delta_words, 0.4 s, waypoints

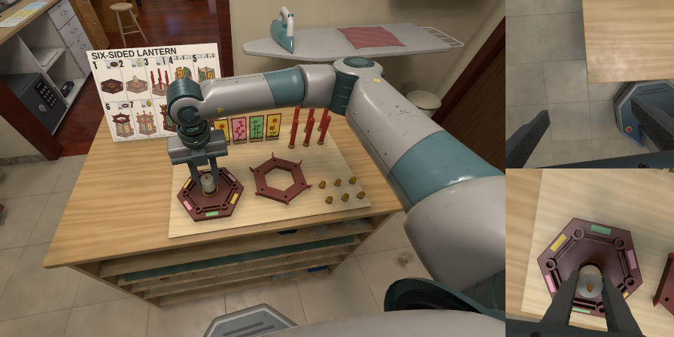R -125 506 366, 0 100 0, 97 0 25, 35. L -515 349 158, 0 100 0, 97 0 25, 128. Base. Head -14 50. Camera 577, 0 77 64, 100 0 0

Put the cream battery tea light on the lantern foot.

R right 2 down 8 away 1 close 10 L right 0 tipaway 0 B500500500
